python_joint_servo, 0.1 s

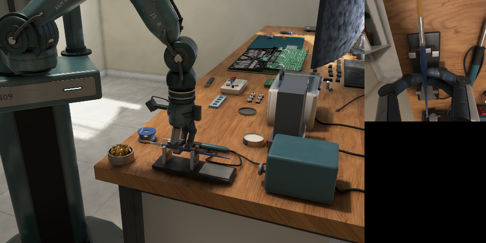R joints -13 -46 44 105 0 31 -75, 369 318 50, 0 0 -100, -69 72 0, 3, tips 0 -10 107, 10 8 109, -10 7 109. Torso joints 642. Camera 1046 40 446, -85 35 -40, 39 92 -1
arm.servo_j([-0.223, -0.806, 0.770, 1.834, 0.000, 0.538, -1.306])
arm.gripper.move(0.003)
arm.move_thumb(0.000, -0.010, 0.107)
arm.move_index(0.010, 0.008, 0.109)
arm.move_middle(-0.010, 0.007, 0.109)
torso.move(0.642)

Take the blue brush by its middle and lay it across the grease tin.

arm.servo_j([-0.233, -0.802, 0.696, 1.832, 0.001, 0.616, -1.293])
arm.gripper.move(0.000)
arm.move_thumb(0.000, -0.006, 0.105)
arm.move_index(0.010, 0.005, 0.107)
arm.move_middle(-0.010, 0.004, 0.107)
